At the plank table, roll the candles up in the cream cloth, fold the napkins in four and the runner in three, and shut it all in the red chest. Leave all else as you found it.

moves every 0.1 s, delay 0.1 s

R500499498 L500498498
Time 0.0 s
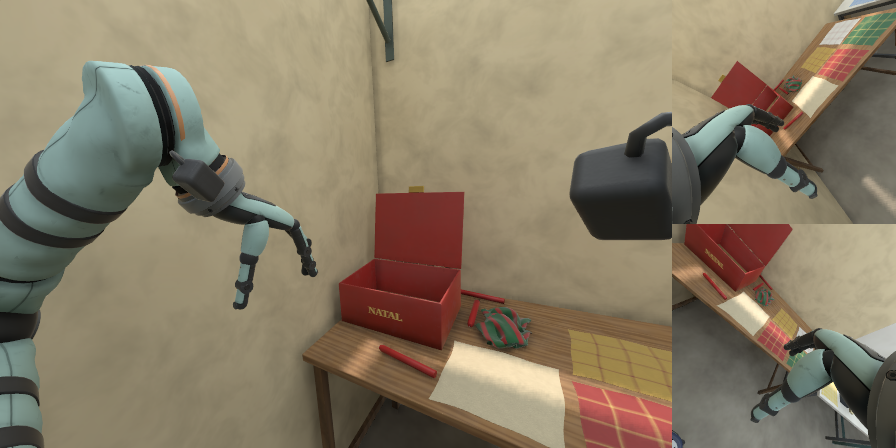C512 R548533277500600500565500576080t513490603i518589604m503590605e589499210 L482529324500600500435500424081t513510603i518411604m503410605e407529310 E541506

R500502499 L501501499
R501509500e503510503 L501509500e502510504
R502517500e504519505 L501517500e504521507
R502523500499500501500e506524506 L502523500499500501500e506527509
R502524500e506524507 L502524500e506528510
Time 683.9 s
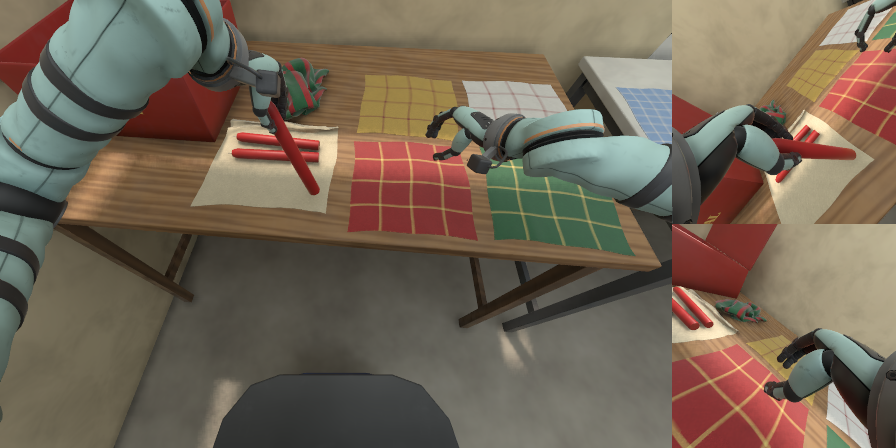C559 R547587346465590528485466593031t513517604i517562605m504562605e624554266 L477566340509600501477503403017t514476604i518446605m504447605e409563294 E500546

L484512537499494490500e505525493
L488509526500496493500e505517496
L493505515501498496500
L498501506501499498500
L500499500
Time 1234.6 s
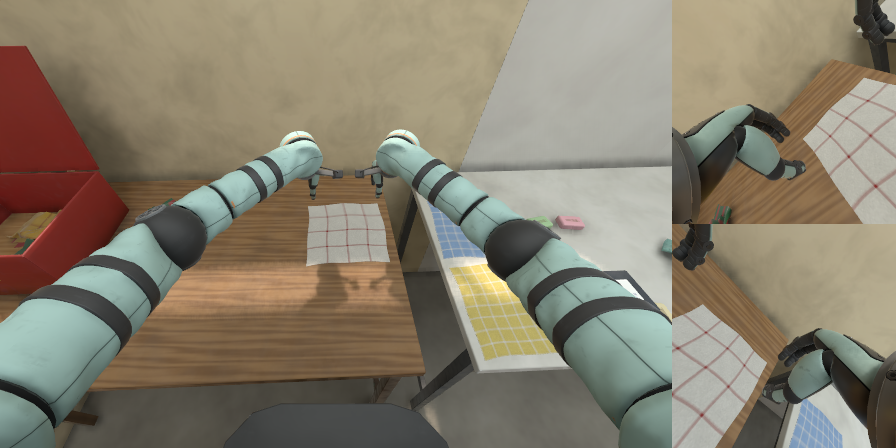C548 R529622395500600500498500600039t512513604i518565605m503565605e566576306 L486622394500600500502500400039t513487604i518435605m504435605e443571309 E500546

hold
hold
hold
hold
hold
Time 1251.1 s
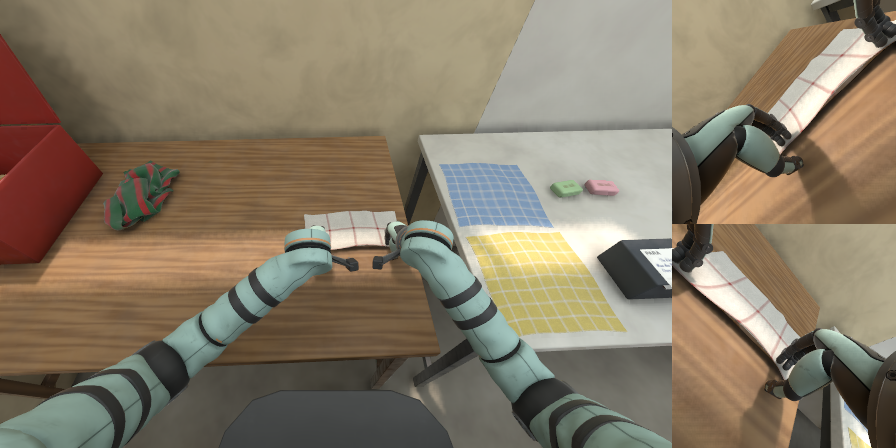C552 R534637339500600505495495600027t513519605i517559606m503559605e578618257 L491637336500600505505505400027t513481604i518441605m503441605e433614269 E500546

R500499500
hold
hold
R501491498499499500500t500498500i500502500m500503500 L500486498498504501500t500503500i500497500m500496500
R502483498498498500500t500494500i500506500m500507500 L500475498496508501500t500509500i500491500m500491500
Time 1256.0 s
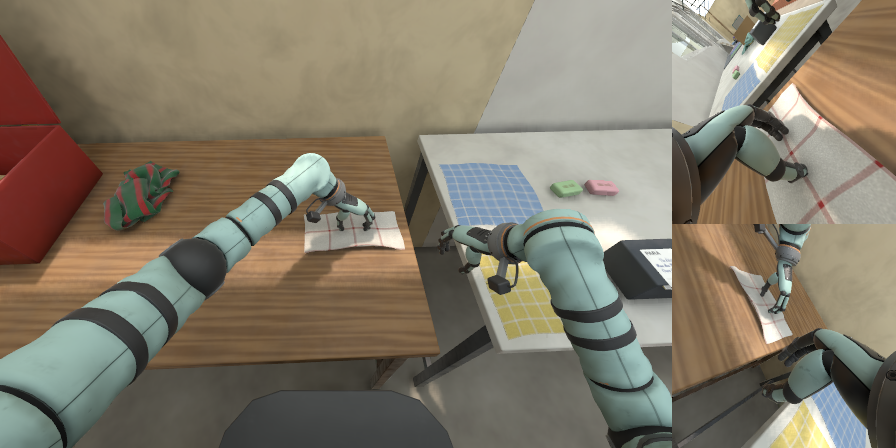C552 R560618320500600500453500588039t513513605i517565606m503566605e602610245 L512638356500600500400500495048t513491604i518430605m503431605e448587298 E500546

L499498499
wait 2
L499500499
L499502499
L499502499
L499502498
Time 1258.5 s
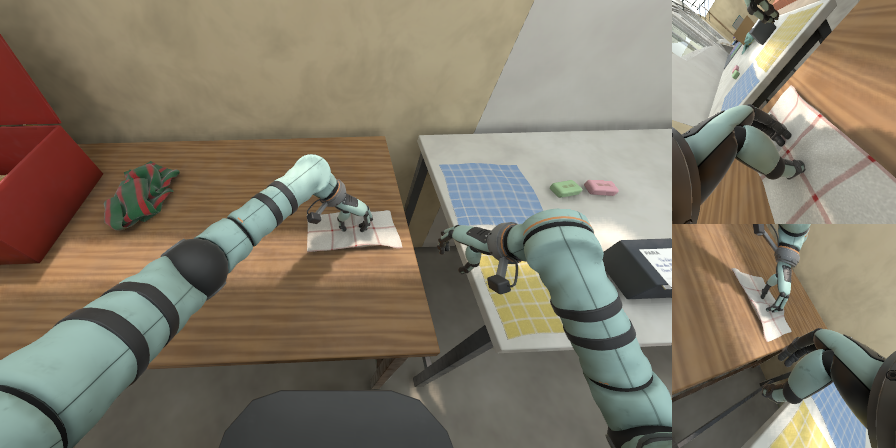C552 R560618321500600500453500588039t513513605i517565606m503566605e602610245 L513639357501600500400500494031t512485605i517441605m503443605e449587298 E500546

Lt500494500i500506500m500504500
Li500506500m500504500
Lt500494500i500506500m500504501
Lt500493500i500506500m500504501
L499502498t500493500i500506500m500505500
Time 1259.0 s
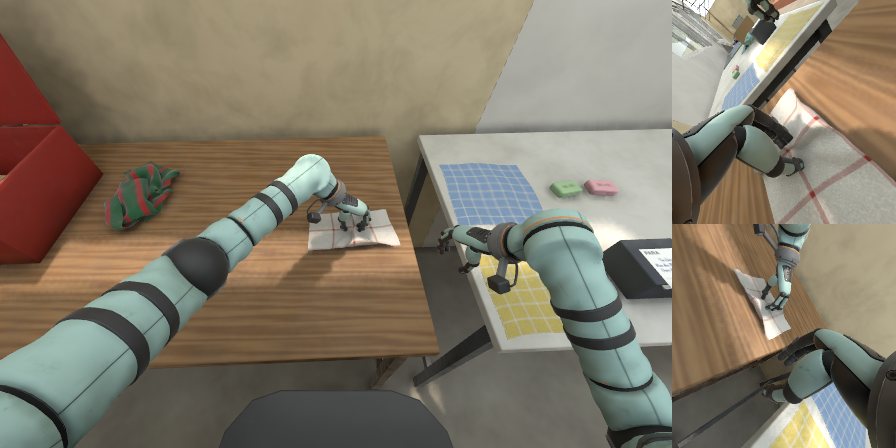C552 R560618321500600500453500588039t513513605i517565606m503566605e602610245 L513639357500600500400500494021t512482605i518448606m503448605e449587298 E500546

Lt500492500i500506500m500506500
L498503499t501492500i500507500m500506500
Lt501492499i500507499m500506499
L499503498t500496499i500508498m500506499
Li500507498m500506499
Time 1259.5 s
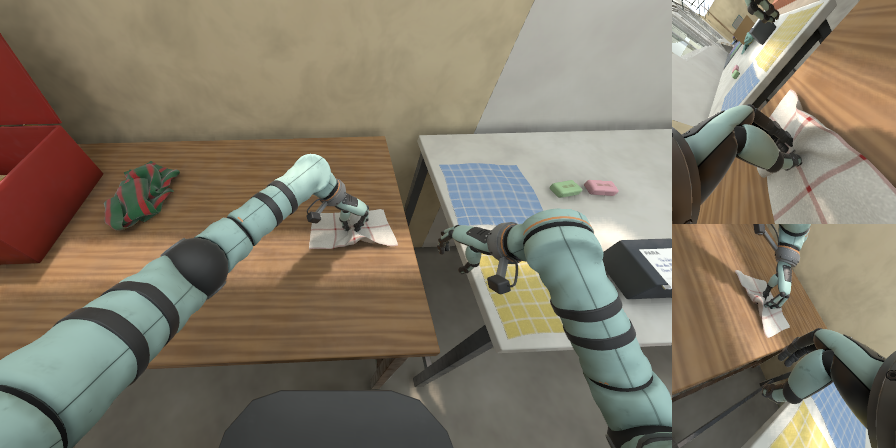C552 R560618321500600500453500588039t513513605i517565606m503566605e602610245 L513639357500600500400500494008t512476605i518455606m503456606e449587298 E500546

Li500502499m500506500
Lt502489498i499504499m500501499
Lt503478494i498511496m501504497
Lt504468488i498516492m501507495
Lt505469487i499517491m501508495
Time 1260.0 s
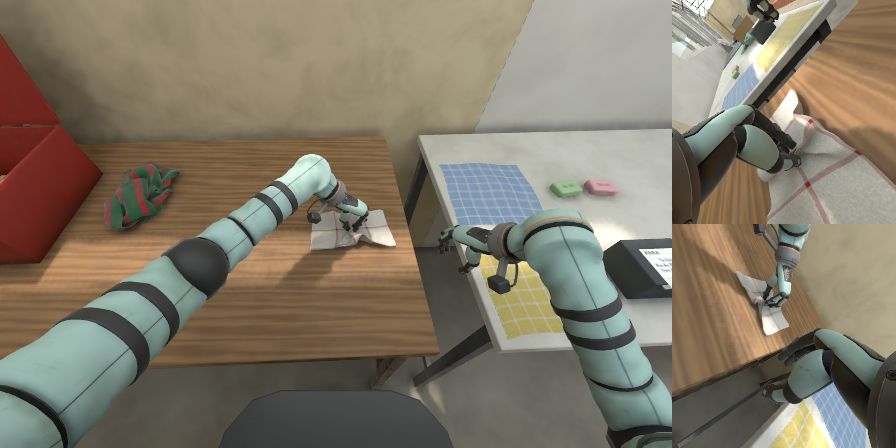C552 R560618321500600500453500588039t513513605i517565606m503566605e602610245 L513639356500600500400500495001t511473605i516460605m504459605e449587298 E500546

Li500517491
L499504499m500509495
hold
L499503498
hold
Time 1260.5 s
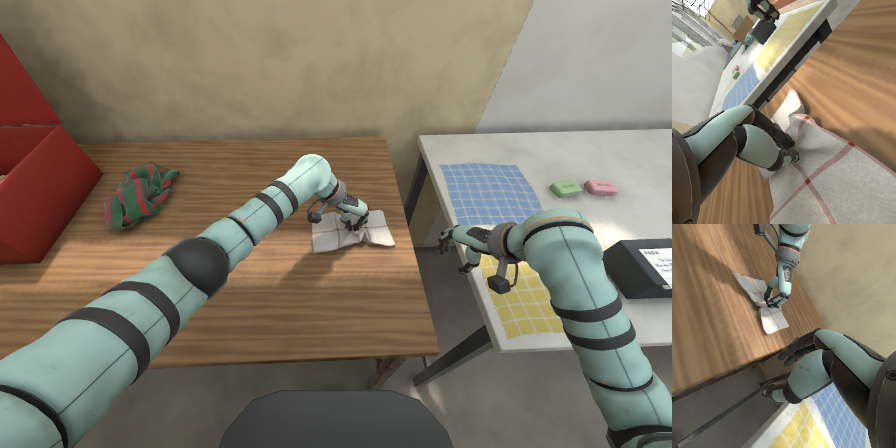C552 R560618321500600500453500588039t513513605i517565606m503566605e602610246 L513639357500600500400500494000t513471604i517460605m507459605e449587298 E500546

L500503499
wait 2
L500504498
hold
L500503499
L501503499
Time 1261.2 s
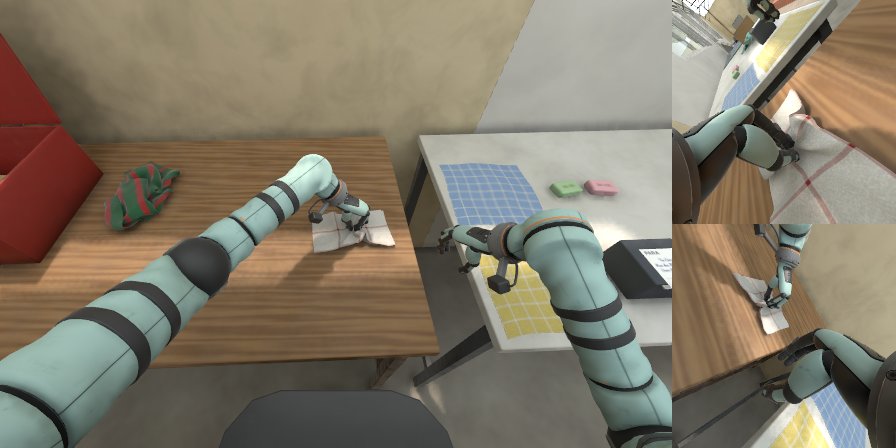C552 R560618321500600500453500588039t513513605i517565606m503566605e602610246 L514639357500600500400500494000t512472604i517460605m507459605e450586299 E500546

hold
hold
hold
L499504498
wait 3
L499500499
L499495498
L500490498
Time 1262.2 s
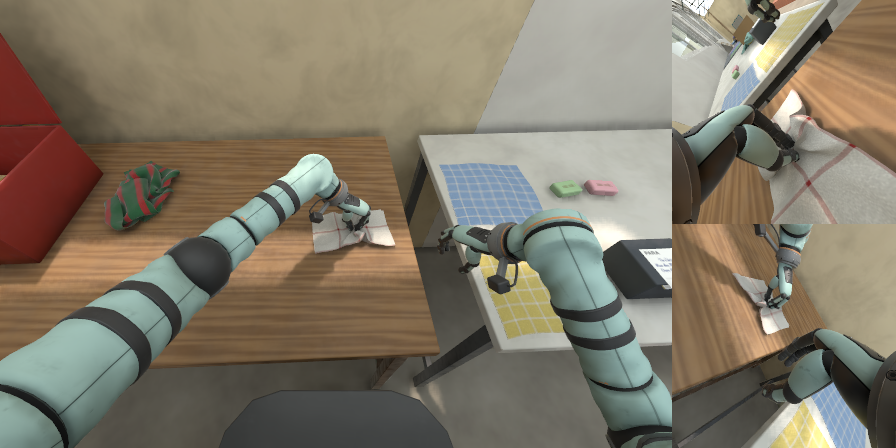C552 R560618320500600500453500588039t513513605i517565606m503566605e602610245 L514638356500600500400500495000t512471604i517460605m507459605e450586298 E500546

L499486498
L499485498
L499486498
L499491499
L499496499
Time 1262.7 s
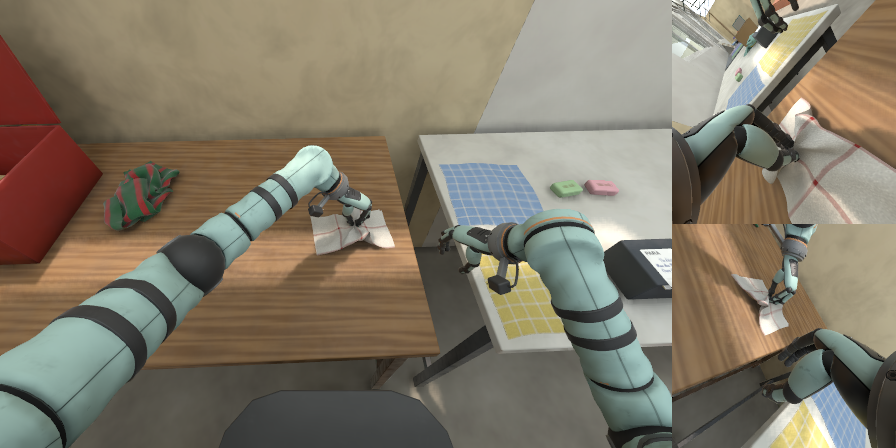C552 R560618320500600500453500588039t513513605i517565606m503566605e602610245 L514632356500600500400500494000t512471604i517460605m507459605e447585299 E500546

hold
hold
L499491499
L498483499
L498477499
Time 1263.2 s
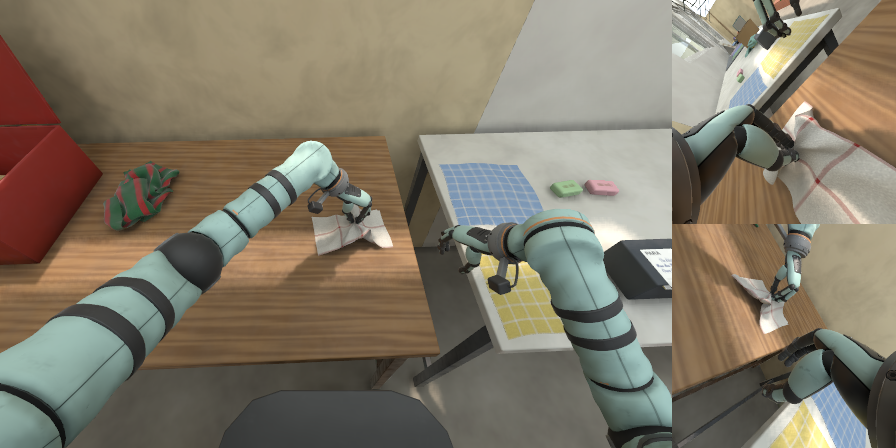C552 R560618320500600500453500588039t513513605i517565606m503566605e602610245 L514629356500600500400500495000t512471604i517460605m507459605e446584299 E500546

L498473499
L498472498
L498472498
L498472499
L499472499
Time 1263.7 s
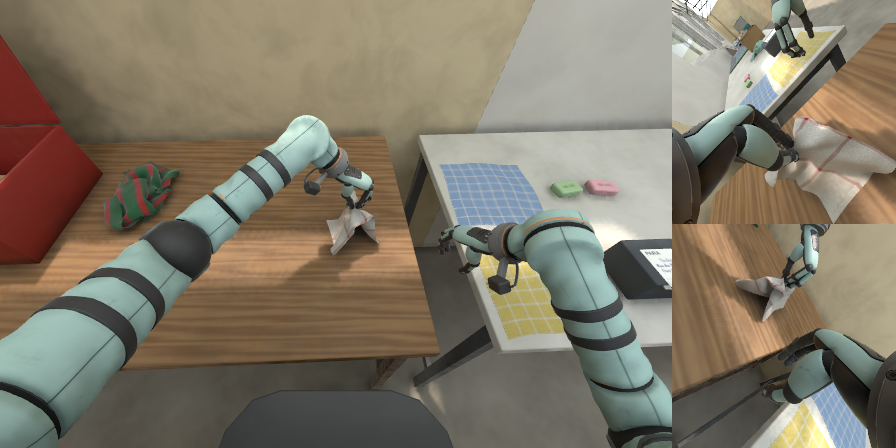C552 R560618320500600500453500588039t513513605i517565606m503566605e602610245 L513614356500600500400500495000t512471604i517460605m507459605e443580302 E500546

L498473499
L498473499
L498478499
L499485499
L499492499
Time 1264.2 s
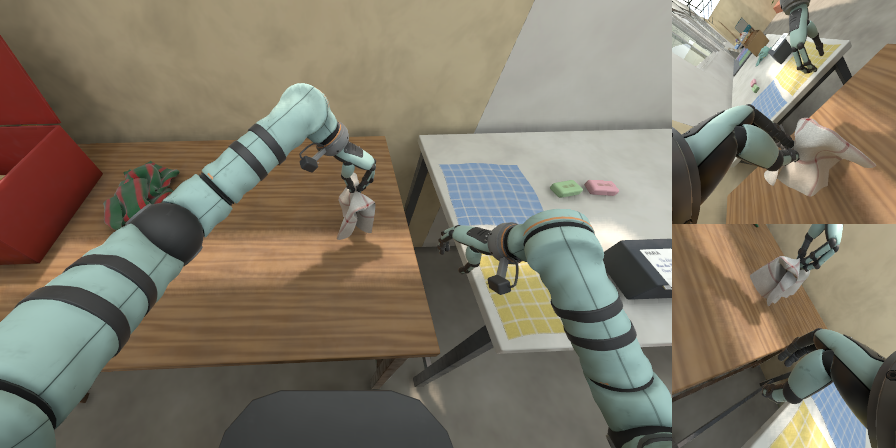C552 R560618320500600500453500588039t513513605i517565606m503566605e602610245 L513602356500600500400500494000t512471604i517460605m507459605e442574305 E500546

hold
hold
hold
hold
hold
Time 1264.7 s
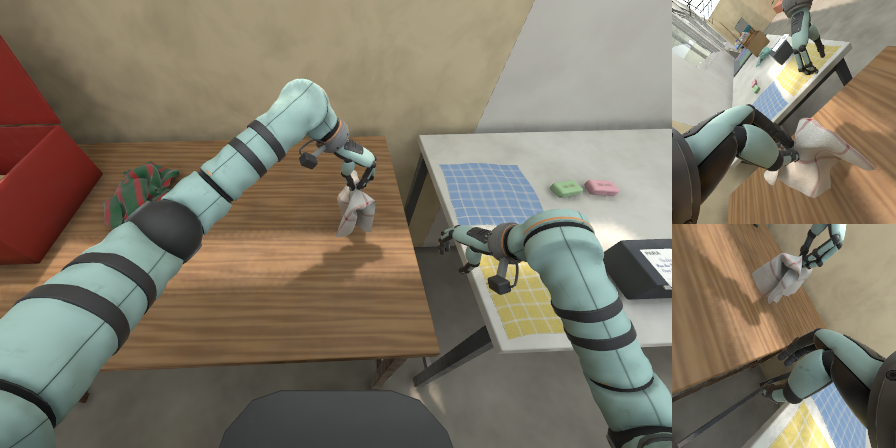C552 R560618320500600500453500588039t513513605i517565606m503566605e602610245 L513602356500600500400500495000t512471604i517460605m507459605e442574305 E500546

hold
hold
hold
hold
hold
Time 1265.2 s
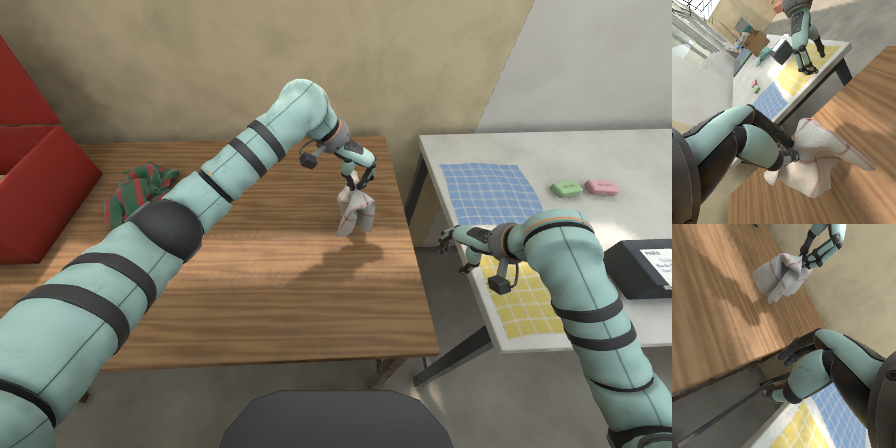C552 R560618320500600500453500588039t513513605i517565606m503566605e602610245 L513602356500600500400500495000t512471604i517460605m507459605e442574305 E500546

hold
hold
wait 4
L488498497500500501500
L477498496500501503500
R499498499 L469499495500501503500
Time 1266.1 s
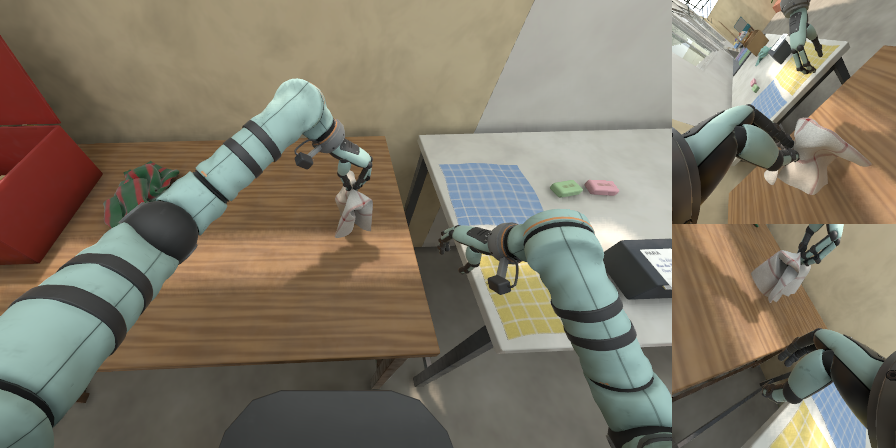C552 R560618320500600500453500588039t513513605i517565606m503566605e602610245 L508601355498600500400498495000t512471604i517460605m507459605e438574304 E500546

L464499495500500504500
L462498495500500504500
L462499494499500504500
L462500495499500505500
L462501495499501505500
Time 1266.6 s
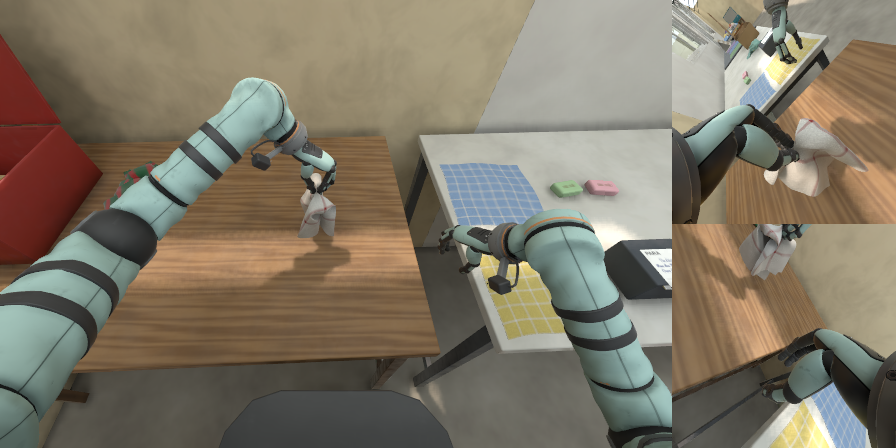C552 R560618320500600500453500588039t513513605i517565606m503566605e602610245 L488602353491600500401491495000t512472604i517460605m507459605e423575302 E500546

L462502496499501505500
L463504497499500506500
L466509497499500507500
L471514497500500507500
L483516498500500506500
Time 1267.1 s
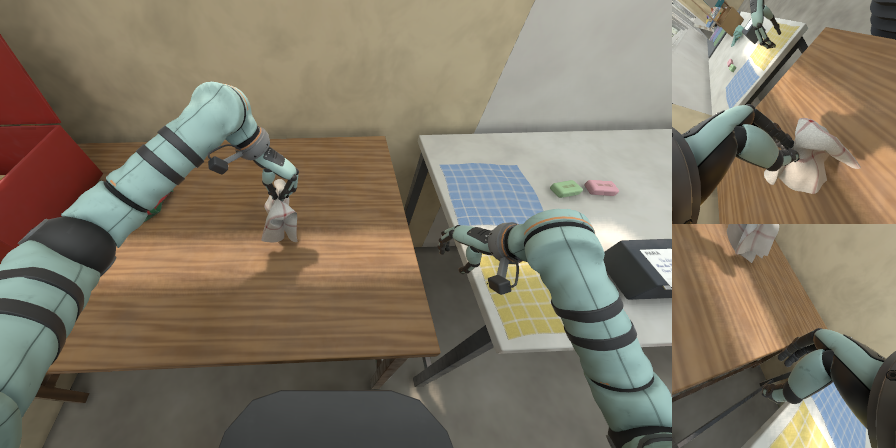C552 R560618320500600500453500588039t513513605i517565606m503566605e603610245 L468607352480598499402480496000t512472604i517460605m507459605e412575298 E500546

L494514499499500505500
L504510499
L510504499500500502500
L514502500501500502500
L517502500501500502500
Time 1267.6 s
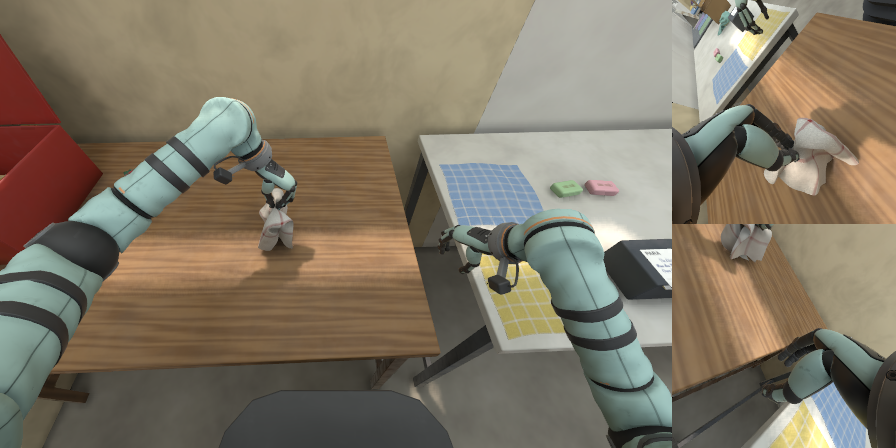C552 R560618320500600500453500588039t513513605i517565606m503566605e603610245 L470612352474597499404474496000t512472604i517460605m507459605e415576298 E500546

L517503500500500502500
L517503500
L517503500500500501500
L517503500500500502500
L517504499
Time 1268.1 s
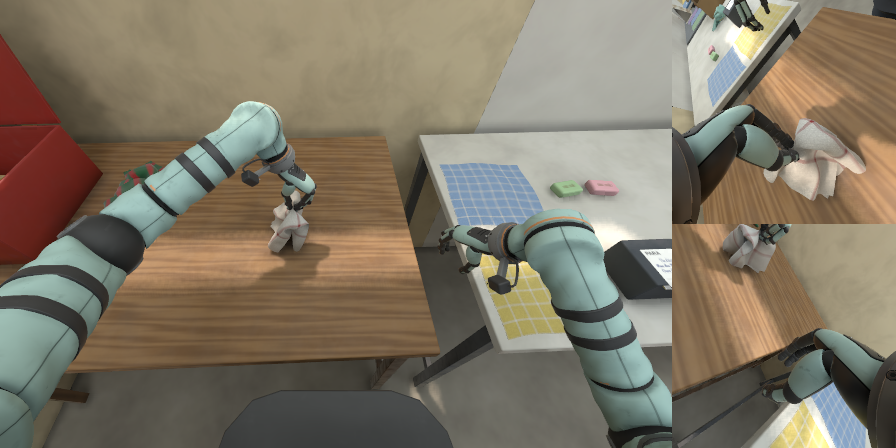C552 R560618320500600500453500588039t513513605i517565606m503566605e602610245 L480615353470596498405470496000t512472604i517460605m507459605e423576301 E500546

L516504499501500501500
L516505500501500502500
L516505500500500502500
L516505500500500502500
L516506500
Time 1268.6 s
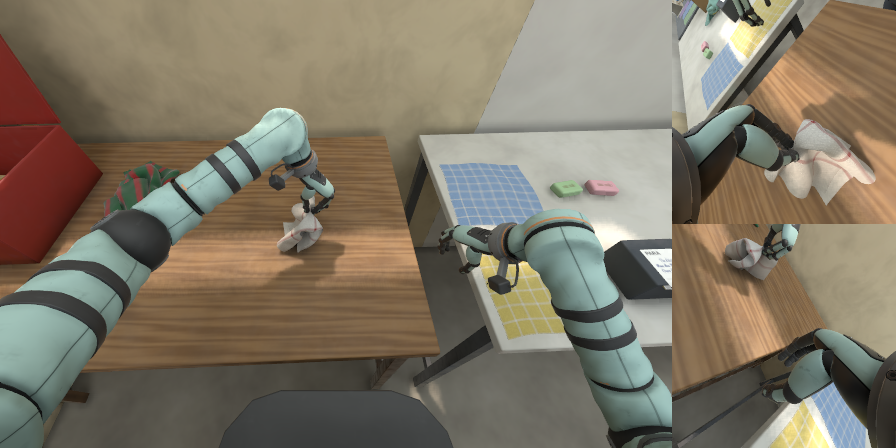C552 R560618320500600500453500588039t513513605i517565606m503566605e602610245 L489618353467594498406467496000t512472604i517460605m507459605e432576303 E500546

L515507499501500501500
L515507499
L514508500
L513509499500500500500
L513509499
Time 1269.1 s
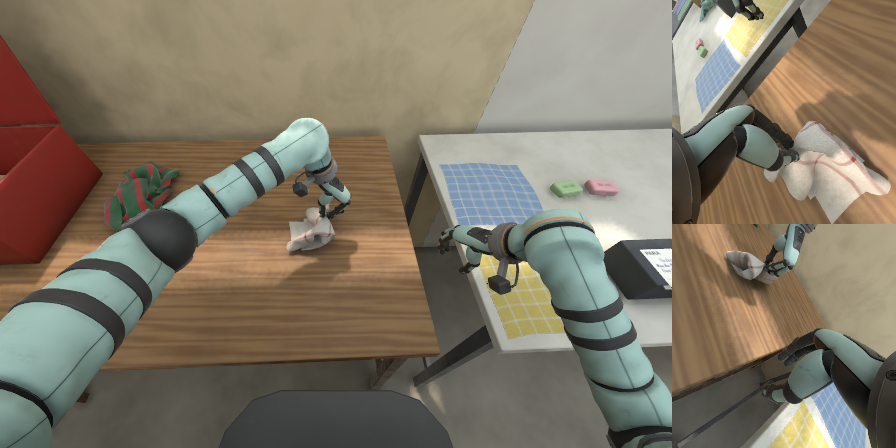C552 R560618320500600500453500588039t513513605i517565606m503566605e602610245 L498624353466594498406466496000t512472604i517460605m507459605e441577303 E500546

L513510500
L512510500
L511511499
L511511499
L511511499
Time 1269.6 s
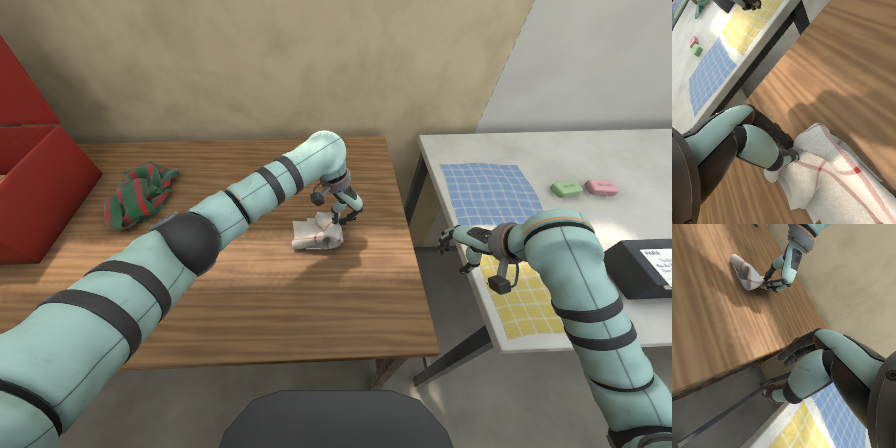C552 R560618320500600500453500588039t513513605i517565606m503566605e602610245 L505631354466594498406466496000t512472604i517460605m507459605e449578302 E500546

L510512499
L510512499
L508508500
L506504499
hold
